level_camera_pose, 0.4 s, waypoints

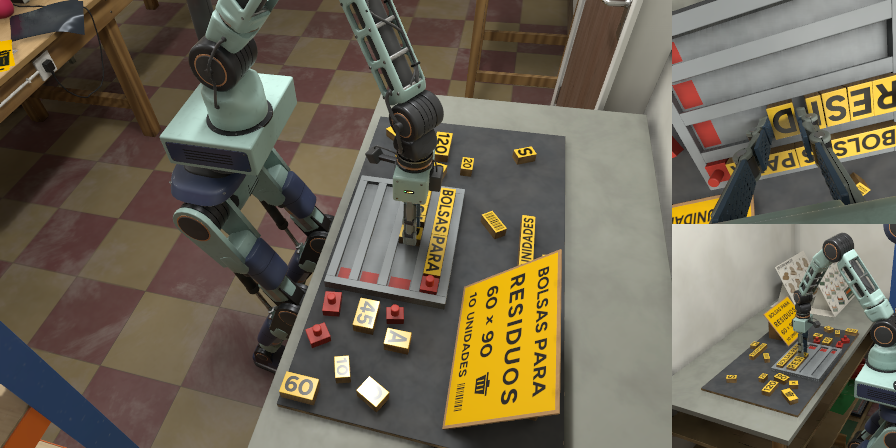R 87 812 689, 0 100 0, 27 0 96, 33. Base. Camera 869, -6 75 66, 100 8 0
R522703422500600500527500596033 B500500500

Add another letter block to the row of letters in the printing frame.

R522702422500600500527500596047
